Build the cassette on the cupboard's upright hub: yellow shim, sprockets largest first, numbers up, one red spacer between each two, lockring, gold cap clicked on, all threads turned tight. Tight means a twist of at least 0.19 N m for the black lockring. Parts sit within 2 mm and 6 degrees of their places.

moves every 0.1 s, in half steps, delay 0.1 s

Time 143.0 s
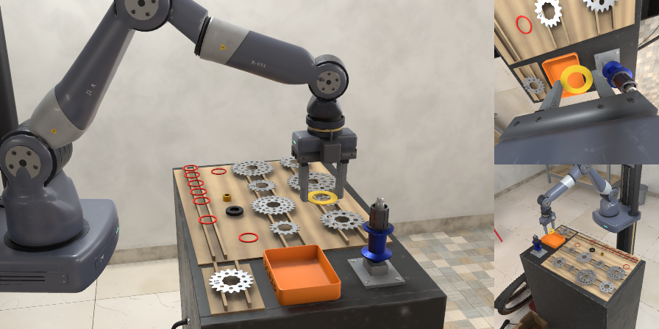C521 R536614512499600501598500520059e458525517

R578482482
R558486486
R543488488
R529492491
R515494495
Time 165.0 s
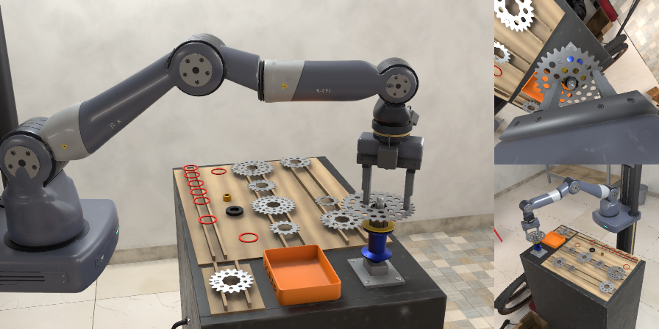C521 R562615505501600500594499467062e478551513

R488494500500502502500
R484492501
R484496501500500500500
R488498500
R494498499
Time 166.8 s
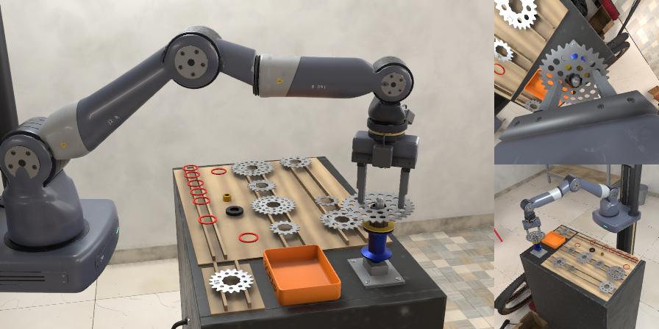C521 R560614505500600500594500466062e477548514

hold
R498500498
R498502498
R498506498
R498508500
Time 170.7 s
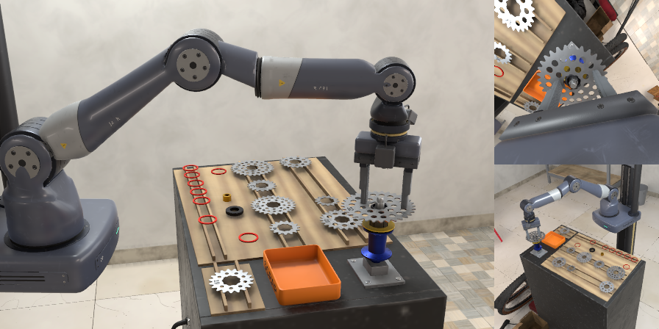C521 R560614505501600500594499465062e476547514

hold
hold
hold
hold
R500500500
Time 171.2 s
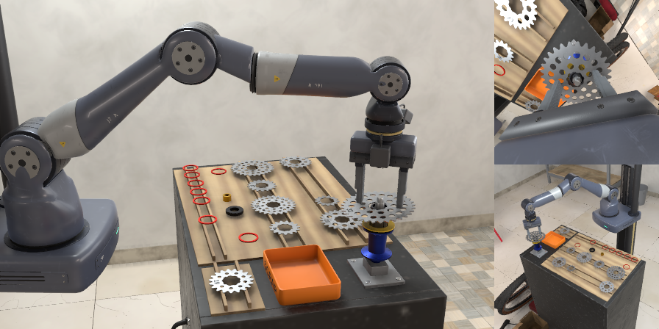C521 R559614505501600500594499465062e475546514

R502500500
R502500500
R502500500
R502500500500500502500
R502498500
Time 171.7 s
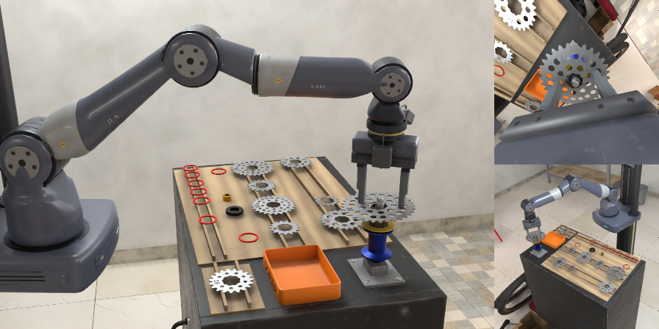C521 R560614505501600500594499465062e476548514

R500498500
R498500500
R498504500
R498508498
R498510498
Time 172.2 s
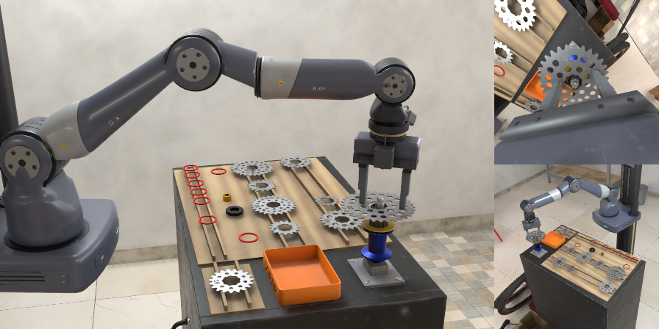C521 R561615506500600500594500465062e477549514

R498514498
R498520498
R498524498
R498500498500500500500
hold
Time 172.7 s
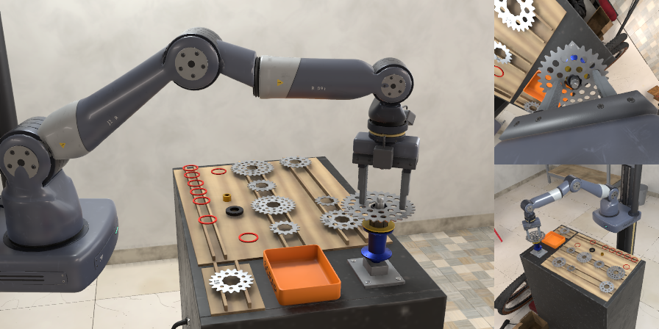C521 R561615506501600500594499465062e477548514

hold
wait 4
R500500500
R502500500
R504500499
R504502499
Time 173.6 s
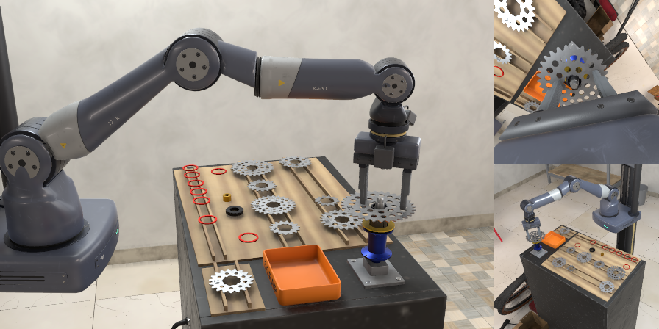C521 R561615506501600500594499465062e477549514

hold
hold
R498504498
R498508498
R498512498
R498518498500500502500
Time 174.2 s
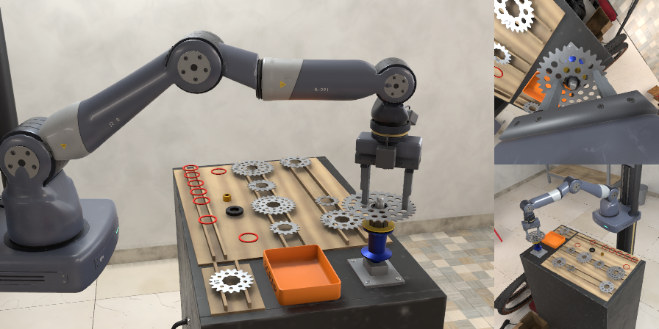C521 R562615506502600500594498465062e478550514

R498522498
R500500498500500500500
hold
R498500498
hold
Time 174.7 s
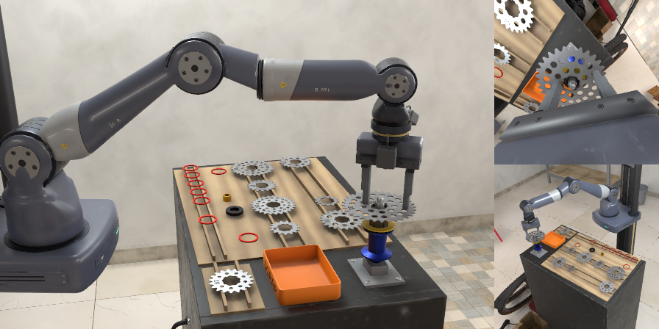C521 R562615505501600500594499465062e478550514

hold
hold
R492496499500500502500
R488494500
R486494499
R484496499
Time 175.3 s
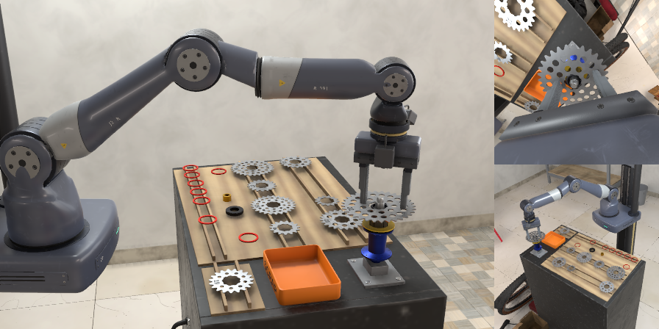C521 R560614506501600500594499465062e476548514

hold
hold
hold
hold
R500500500
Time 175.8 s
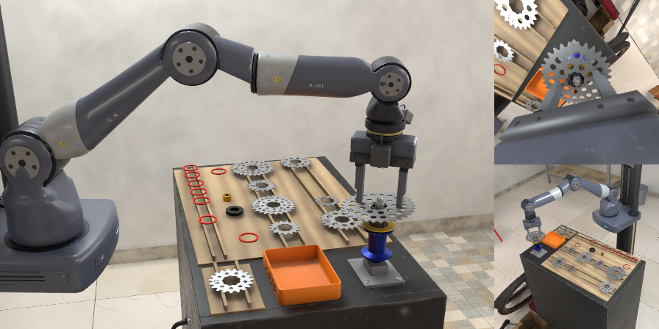C521 R559614506501600500594499465062e476546514

R504500499
R504500501500502498500
R502498500
hold
R498500498
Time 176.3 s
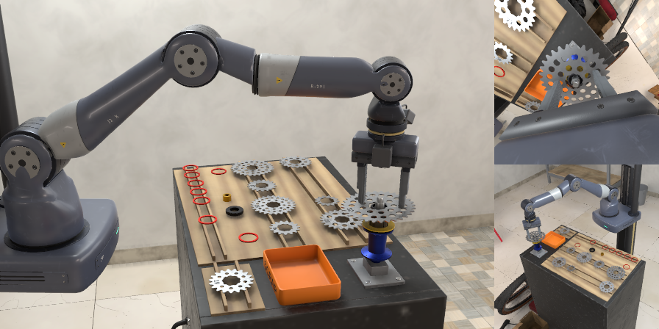C521 R560614506501600500593499464062e476547514

R498506500
R498508500
R498510500
R498514500
R498518500
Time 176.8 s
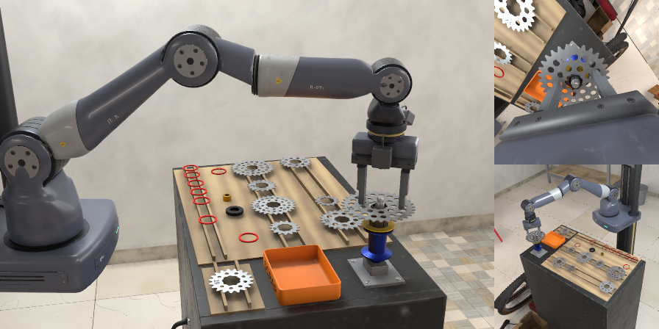C521 R560615506502600500593498464062e476547514

R498524500
R500500500
hold
hold
R496500499
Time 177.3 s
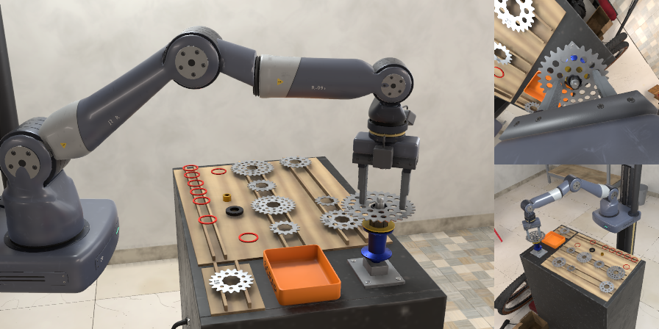C521 R561615506502600500593498464062e476548514

hold
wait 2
R498500500
R500500500
R504502499
hold
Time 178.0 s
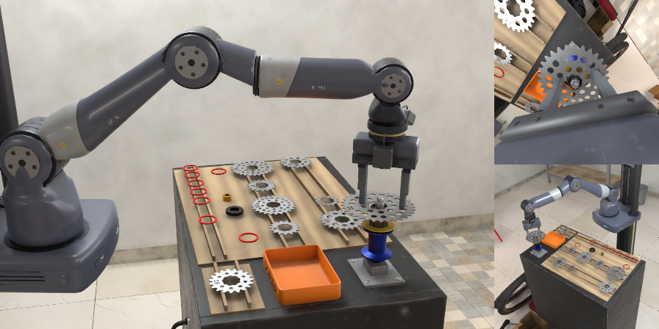C521 R561615506501600500593499464062e477548514

hold
R500502498
R500506498
R500508498
R500512498
R500518500
R500522500
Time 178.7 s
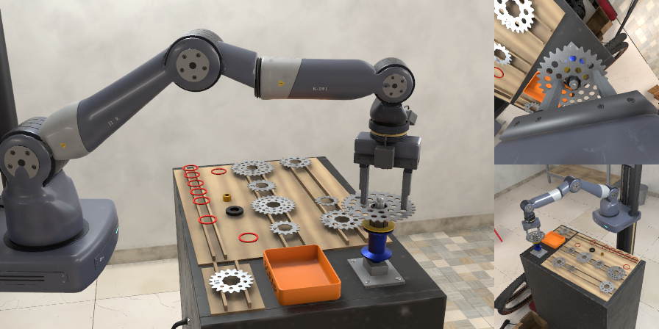C521 R561615506502600500593498464062e477549514

R500500498
hold
hold
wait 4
R500500500
R502500500500502500500
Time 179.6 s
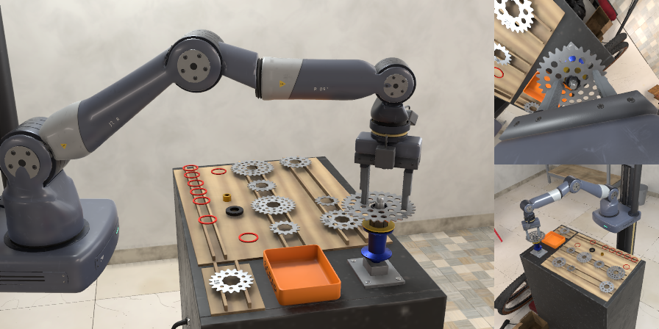C521 R562615506501600500593499464062e477549514

R504500499
R502502500
R502502500
hold
R500504498
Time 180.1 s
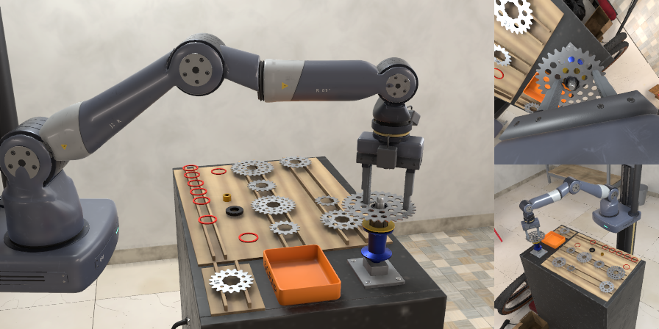C521 R562615506501600500593499464062e478551514

R498508498
R498512498
R498516498
R498520498
R500500498500500500500
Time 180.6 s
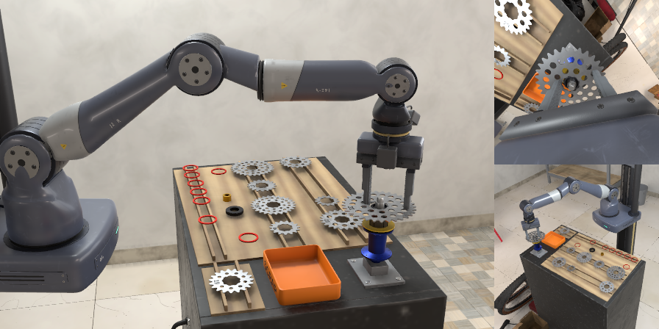C521 R563615506502600500593498464062e478551514

hold
hold
hold
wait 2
R496500499500500502515
R494498499
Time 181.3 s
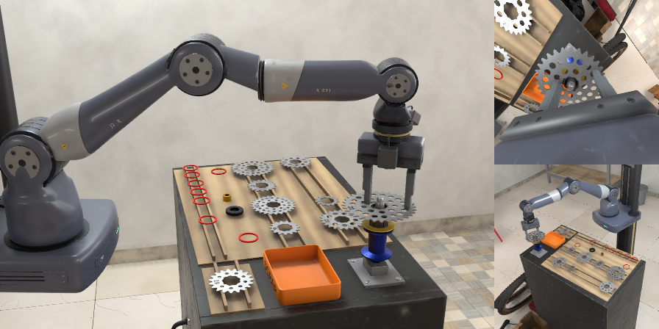C521 R563615505501600500593499464064e478551514

R492498499
R492498499
R492498499
R494500499501500496500
R496502499501500494500
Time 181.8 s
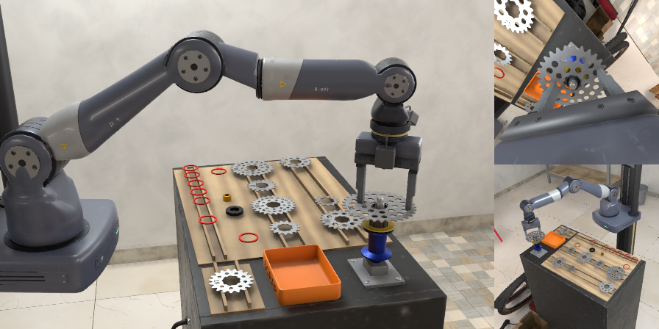C521 R562615506501600500593499464077e477549514

R498506498499500494500
R498508498499500494500
R500508498
R502508500
R504508499
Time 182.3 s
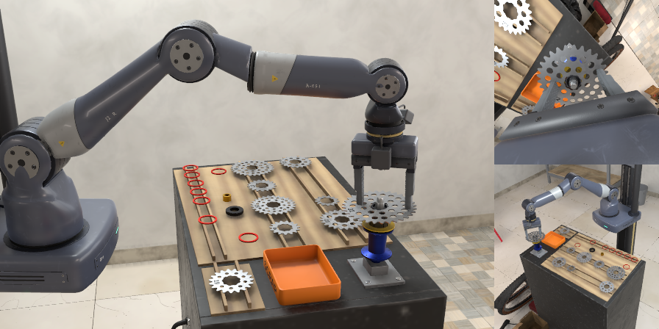C521 R561615505506600500593494464077e475545514

hold
R502506498
hold
hold
hold
hold
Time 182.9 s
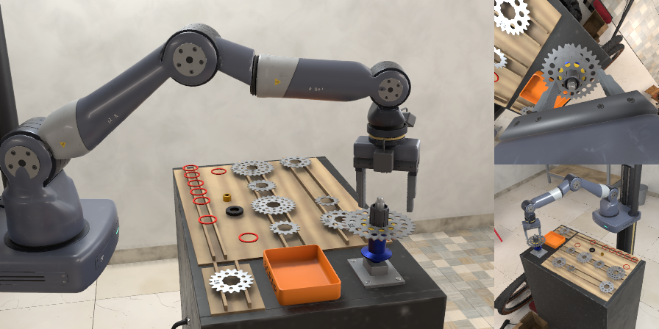C521 R562616505506600500593494464077e476546514

R498482500
R494466503500500500479
R478462512500496500500
R458472524500492500500
R431492537500488500500
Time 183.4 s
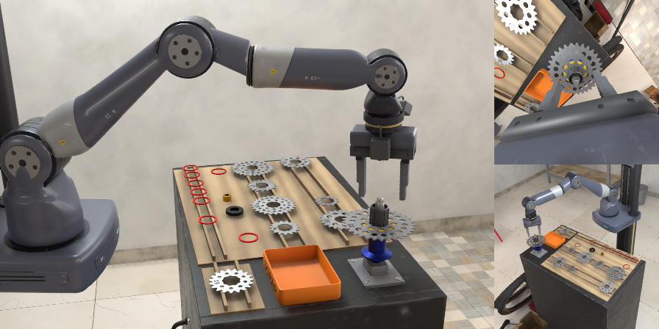C521 R560610507506600500594494466058e474543514

R413512548500484502500
R404522554500482502500
R402526554498482502500
R402524554498482502500
R404524554500482502500
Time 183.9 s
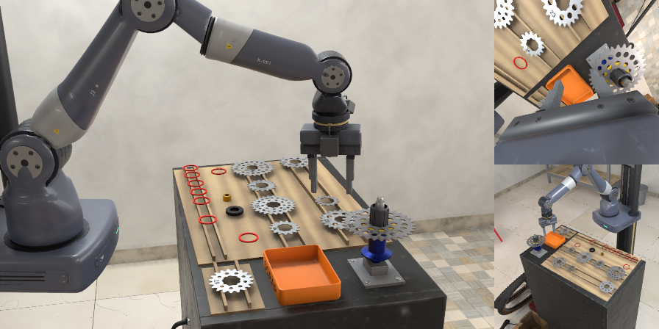C521 R536615521505600500598495480056e458525520

R404524552500482502500
R404526554501482504500
R406524553501482504500
R404524554500482502500
R406524551498484502500
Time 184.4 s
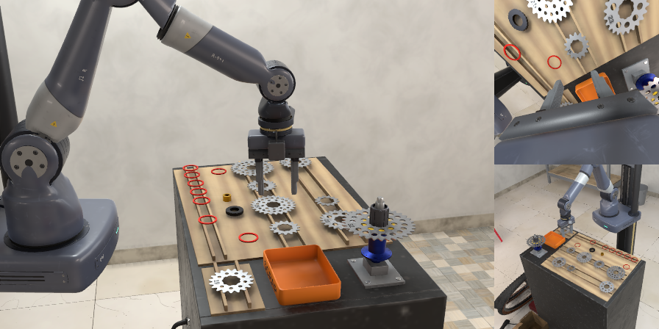C521 R511622536503600500600497497056e444514526

R404524552498484502500
R406524551500482502500
R406526551501482504500
R409530551501484504500
R417536547500484502500
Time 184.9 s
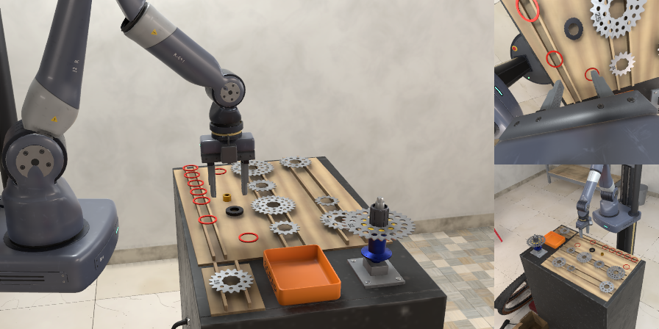C521 R484630552501600500599499515056e431509533

R439546533500488502500
R464550516500494502500
R483540507
R494524501
R498514498
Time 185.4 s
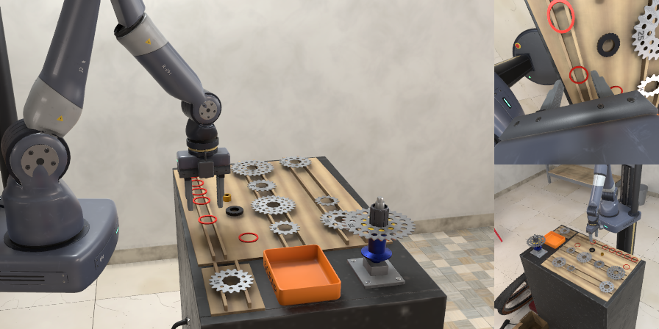C521 R474641558500600500598500521056e434511539

R500508498
hold
hold
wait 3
R501504496
R503510495
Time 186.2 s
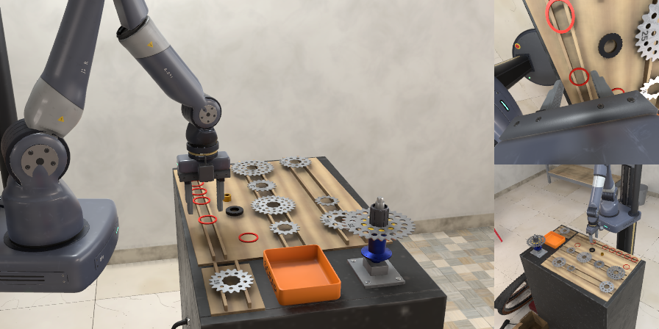C521 R474642558500600500598500521056e435512539

R505516493500498500500
R505518493
R503516495
R500512498
hold
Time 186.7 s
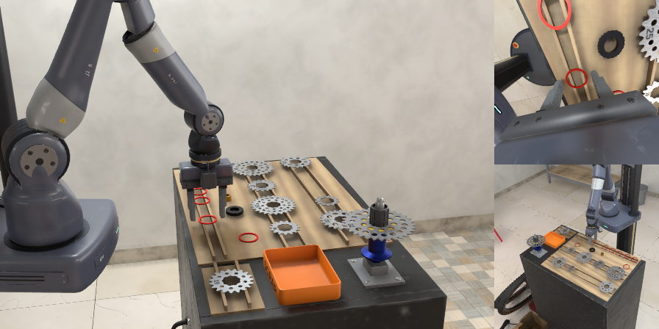C521 R476646557500600500598500521056e439514540

R500502498
R500500498502500500476
hold
hold
hold
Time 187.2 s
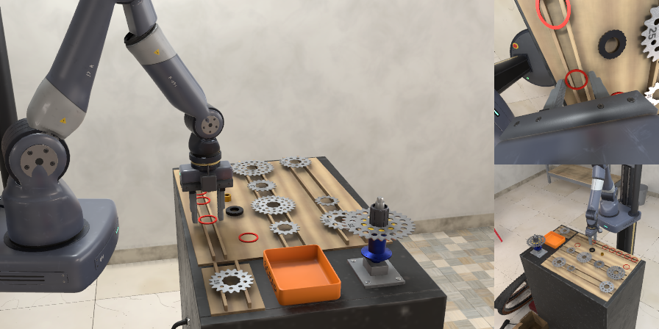C521 R476647557500600500598500521043e440515540

hold
hold
R500484498
R504464497
R516444489
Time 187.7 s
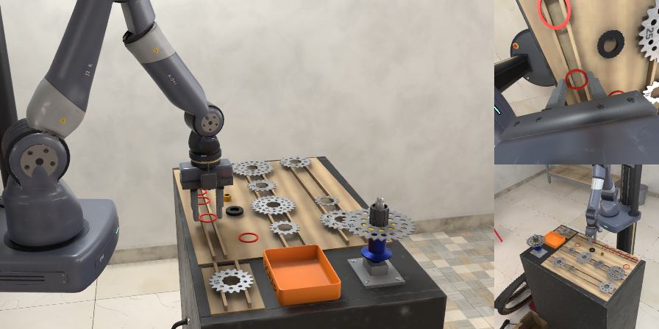C521 R476645557500600500598500521042e439514540

R535434478
R558440463
R577456454
R586466448
R588468446
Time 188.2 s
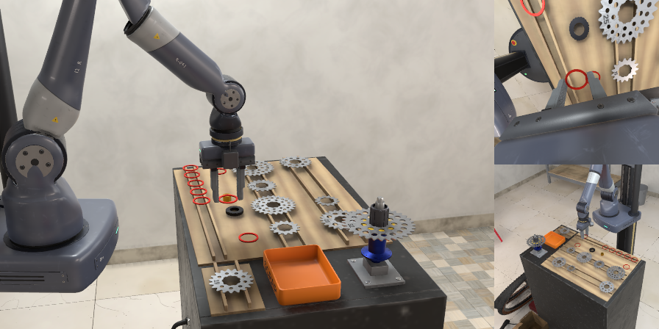C521 R492630547500600501598500521042e436511531

R588468446
R586468448
R586468448
R586468448
R588468446
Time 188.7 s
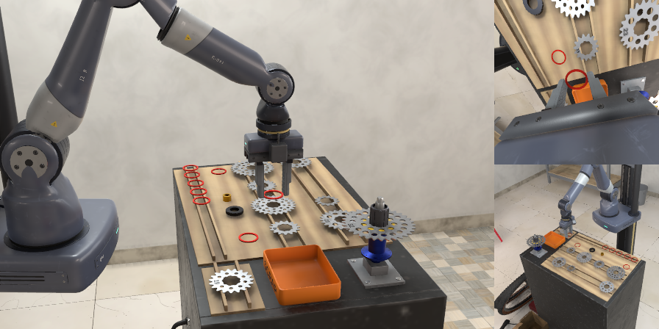C521 R516621532500600500598500521042e447516526

R588468446
R586468448
R586468448
R586470446
R586470446
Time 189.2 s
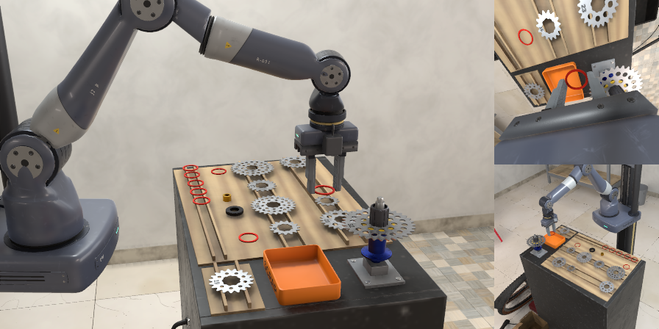C521 R540613518500600500598500521042e460527519

R586470448
R581476451
R564490460
R540506475
R518516489
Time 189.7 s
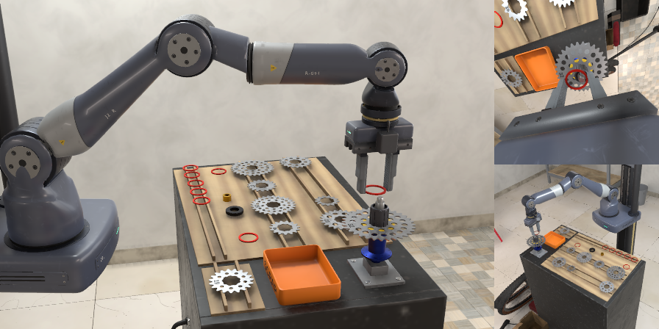C521 R558608507500600500598500521042e473542514

R505522495
R500518500
R498514500
R498506500
R498502498
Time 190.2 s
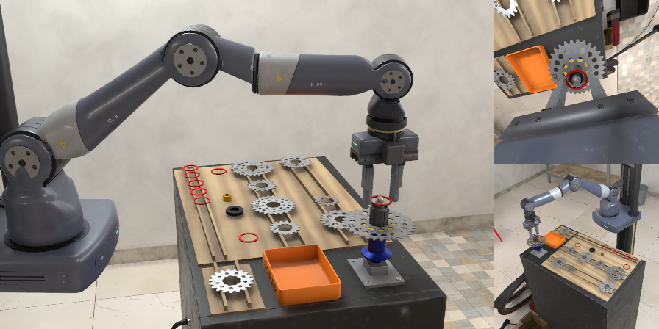C521 R560613506500600500598500521042e476547514

hold
R498500500
hold
hold
R498498498
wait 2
R498500498
R497502496
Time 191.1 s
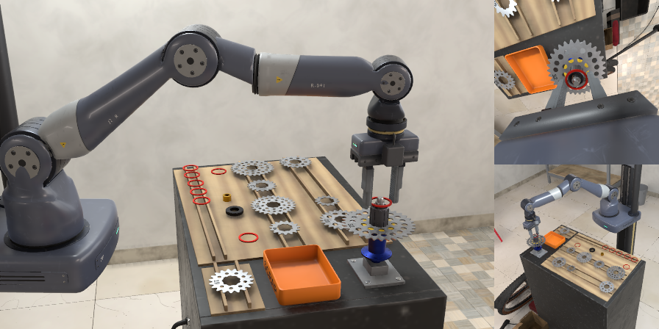C521 R560614506500600500598500521042e476547514

R497504496
hold
R496504499
R496506499
R498508498
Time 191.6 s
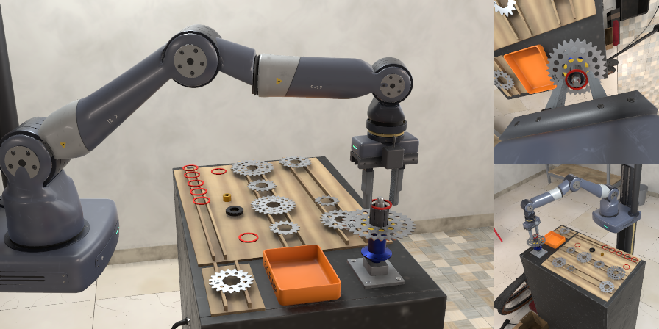C521 R559615505500600500598500521042e476547513

R498508500
R498508500
R498508498
R498510498
R498510498
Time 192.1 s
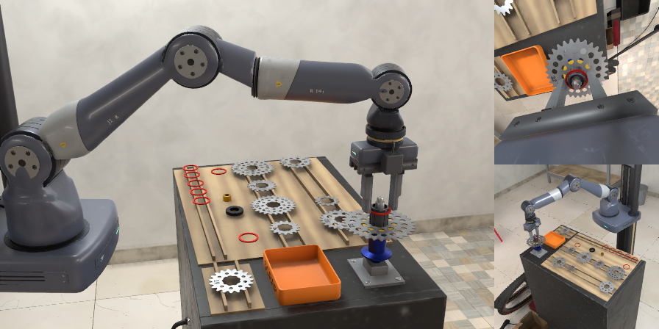C521 R559618505500600500598500521042e476547513

R498508498
R498508498
R498510498
R498510498
R498508498
